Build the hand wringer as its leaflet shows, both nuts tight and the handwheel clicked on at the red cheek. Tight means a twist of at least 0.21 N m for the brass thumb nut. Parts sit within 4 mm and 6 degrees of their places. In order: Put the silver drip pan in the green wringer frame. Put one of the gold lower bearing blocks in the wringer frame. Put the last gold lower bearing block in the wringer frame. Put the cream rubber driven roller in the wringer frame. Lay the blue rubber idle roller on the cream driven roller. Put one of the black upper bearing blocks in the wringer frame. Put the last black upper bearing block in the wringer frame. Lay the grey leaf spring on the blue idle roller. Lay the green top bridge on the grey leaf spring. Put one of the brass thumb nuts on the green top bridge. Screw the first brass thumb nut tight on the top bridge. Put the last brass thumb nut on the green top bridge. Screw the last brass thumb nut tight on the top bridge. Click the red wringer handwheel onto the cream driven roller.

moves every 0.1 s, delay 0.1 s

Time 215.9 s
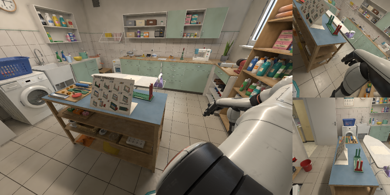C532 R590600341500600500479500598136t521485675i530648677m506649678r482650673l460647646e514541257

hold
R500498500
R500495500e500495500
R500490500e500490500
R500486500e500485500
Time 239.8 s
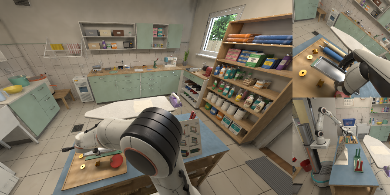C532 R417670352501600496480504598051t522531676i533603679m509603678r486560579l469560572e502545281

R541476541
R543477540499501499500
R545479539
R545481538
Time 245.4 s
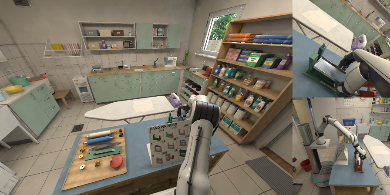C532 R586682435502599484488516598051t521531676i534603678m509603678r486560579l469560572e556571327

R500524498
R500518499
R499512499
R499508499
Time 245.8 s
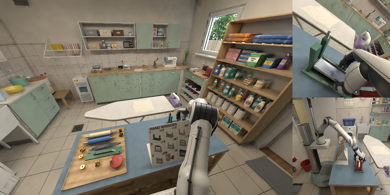C532 R586692435502599485488515598051t521531676i534603678m509603678r486560579l469560572e557574329

R499505499
R500504499
R499502500501500500500
R499501501502500500500
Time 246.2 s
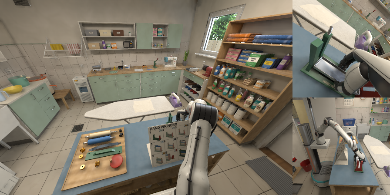C532 R586695435502599486488514598051t521531676i534603678m509603678r486560579l469560572e558576330

R499501500503500501500
R500502498504500501500
R500502497504500501500i499493499m500495499
R500502496504500500500
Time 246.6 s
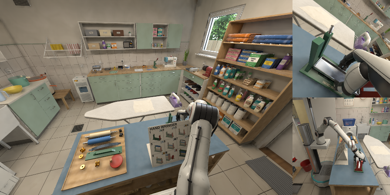C532 R586696436501600491487509599051t522530676i534602678m509602677r486560579l469560572e558575330

hold
hold
hold
R500498499500500500500
hold
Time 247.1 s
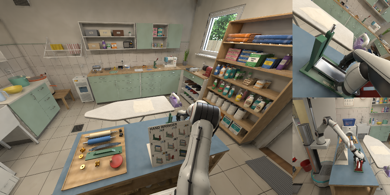C532 R586696436502600494487506599051t522530676i534603678m509602677r486560579l469560572e558574328

hold
hold
R499498499
Rt501511498i499495499m500495499
R499499499t500503500i500498500m500499500
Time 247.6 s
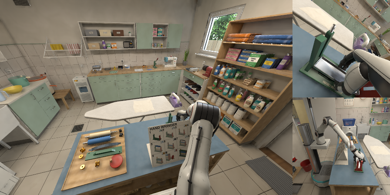C532 R586696436502600494487506599051t521531676i534603678m509603678r486560579l469560572e558574328

Rt500499500i500501500m500501500
Rt500499500i500501500m500501500
Rt500498500i500502500m500502500
Rt500498500i500503500m500503500
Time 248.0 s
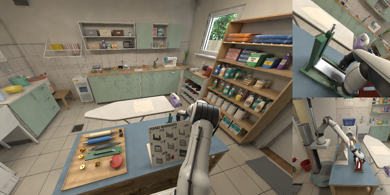C532 R586696436502600494487506599054t521528677i534604678m509605678r486560579l469560572e558574328

Rt500497500
Rr500499502l501498503
Rr500499505l500498504
Rr501496507l500497508
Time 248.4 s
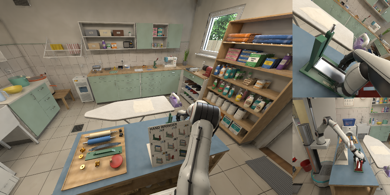C532 R586696436502600494487506599060t521526677i534607678m509607678r486560581l469559574e558574328

R500498499r500498508l500499505
R500494499r500500506l500500504
R499490498499501501500r499501505l501500502
R499484498498501501500r500500503l501500502
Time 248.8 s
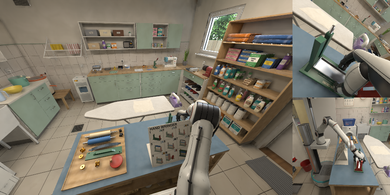C532 R586695436501600494487506599060t521526677i534607678m509607678r486558590l469557580e558573328

R500480499498500500500r500500503l501500502
R499479500r500499502l500500502
R499484499l500499502
R499491499499500500500
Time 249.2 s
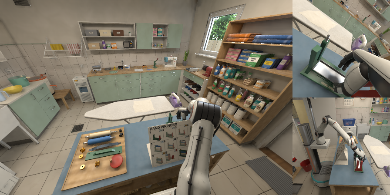C532 R586687435501600492488508599060t521526677i534607678m509607678r486557593l469557583e557571326

Rl501499501
hold
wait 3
R500499499
R501499499
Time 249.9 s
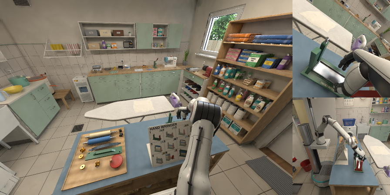C532 R586686435501600491488509599060t521526677i534607678m509607678r486557594l470556584e557570326

hold
hold
R499497499t500501500i500499500m500499500
R499488499t500506500i500493500m500493500
R499476500499500499500t500512500i500488500m500488500
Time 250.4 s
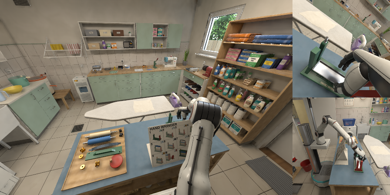C532 R586686435501600491488509599060t521526677i534607678m509607678r486557594l470556584e557570326

R499464500498500499500t500512500i500487500m500487500
R498457500496500500500t500509500i500494500m500494500
R499447500496500500500t500503500i500497500m500496500
R497442499496499500500t500499500i500498500
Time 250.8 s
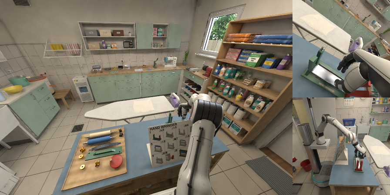C532 R586672436501599488488512599034t521538677i534594678m509594678r486557594l470556584e555567323

R483447494496497500500t500503499i499496499m500496499r500501499l500500499
R467458489497494502500t500502500i500499500m500500499r500501500l500500501
R451472484498492503500i500501500m500501500l500500501
R443483480498491504500r500500501
